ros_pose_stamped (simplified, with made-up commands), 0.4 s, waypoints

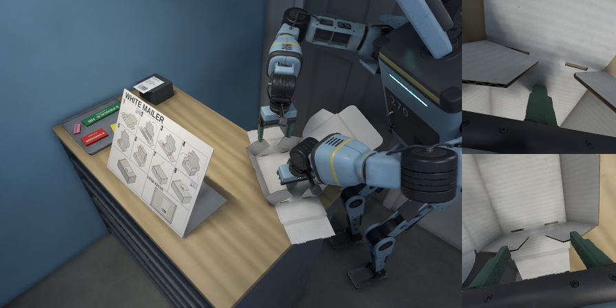R 511 -136 91, 4 -1 -100, 100 -2 4, 95. L 513 36 17, 1 -25 -97, 100 -1 1, 0. Base. Camera 863 635 836, -17 -69 -71, -97 26 -2
right_pose: {position: {x: 0.5108, y: -0.1364, z: 0.0907}, orientation: {x: 0.714, y: 0.700, z: 0.010, w: 0.020}}
right_gripper: {position: 0.0955}
left_pose: {position: {x: 0.5131, y: 0.0360, z: 0.0168}, orientation: {x: 0.705, y: 0.698, z: -0.084, w: 0.091}}
left_gripper: {position: 0.0000}
base: {forward: 0.0000, left: 0.0000, turn_left: 0.000}

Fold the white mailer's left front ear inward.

right_pose: {position: {x: 0.5092, y: -0.1355, z: 0.0828}, orientation: {x: 0.714, y: 0.700, z: 0.002, w: 0.012}}
right_gripper: {position: 0.0793}
left_pose: {position: {x: 0.5124, y: 0.0357, z: 0.0129}, orientation: {x: 0.705, y: 0.698, z: -0.086, w: 0.089}}
base: {forward: 0.0000, left: 0.0002, turn_left: 0.000}
